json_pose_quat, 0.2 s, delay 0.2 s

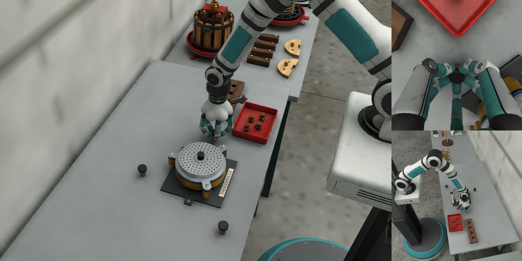R 545 -83 42, 0 0 -100, 15 99 0, 24, tips 0 -19 146, 19 -6 145, 12 16 145, -12 17 146, -19 -6 145. Base. Camera 230 870 1010, 27 -67 -69, -92 -39 2
{"arm": {"position": [0.545, -0.083, 0.042], "rotation": [0.000, 0.078, 0.997, -0.001], "gripper": 0.024, "thumb": [0.000, -0.019, 0.146], "index": [0.019, -0.006, 0.145], "middle": [0.012, 0.016, 0.145], "ring": [-0.012, 0.017, 0.146], "little": [-0.019, -0.006, 0.145]}, "base": [0.000, 0.000, 0.000]}

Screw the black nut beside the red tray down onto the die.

{"arm": {"position": [0.545, -0.081, 0.098], "rotation": [0.000, -0.070, 0.998, -0.001], "gripper": 0.009, "thumb": [0.000, 0.000, 0.134], "index": [-0.007, 0.002, 0.128], "middle": [-0.003, -0.005, 0.128], "ring": [0.004, -0.006, 0.127], "little": [0.007, 0.003, 0.128]}}
